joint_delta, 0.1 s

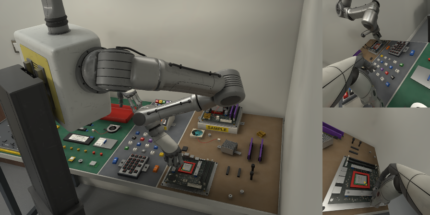R joints 65 32 -120 135 60 -101 -140, 309 -195 53, 0 -2 -100, 0 -100 2, 1, tips 18 39 122, 19 64 124, 7 49 68, -11 46 60. L joints 27 72 -65 140 58 -42 -11, 378 194 133, 0 0 -100, -14 99 -1, 104, tips 9 10 133, 25 -112 135, 7 -113 135, -11 -113 131. Torso joints 906. Base. Camera -307 -903 880, 54 67 -51, 75 -66 -7

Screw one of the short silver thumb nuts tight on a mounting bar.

R498488483497478496488499t501506498i501494497m500499501r500499501 L500500500499501500499500
